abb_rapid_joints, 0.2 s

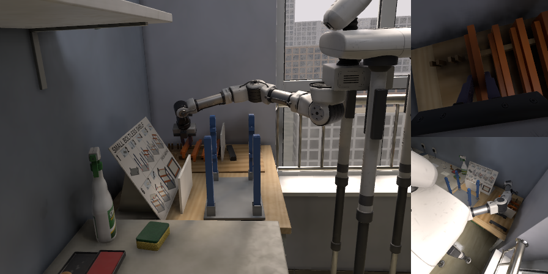R joints 49 99 -107 66 -99 85 108, 855 -282 55, 1 -42 -91, -100 0 0, 24. Torso joints 674. Base. Camera 552 1347 579, 12 -95 -28, -99 -11 -5
MoveAbsJ [48.5,99.2,-107.2,66.3,-98.9,85.2,108.2], vmax, fine, tool0;
g_MoveTo 24.2;
Set_torso [673.9];
Set_base [0.0,0.0,0.0];

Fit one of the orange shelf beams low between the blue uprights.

MoveAbsJ [48.7,100.8,-106.2,66.3,-97.8,86.6,107.3], vmax, fine, tool0;
g_MoveTo 13.8;
Set_base [-0.1,0.2,0.0];
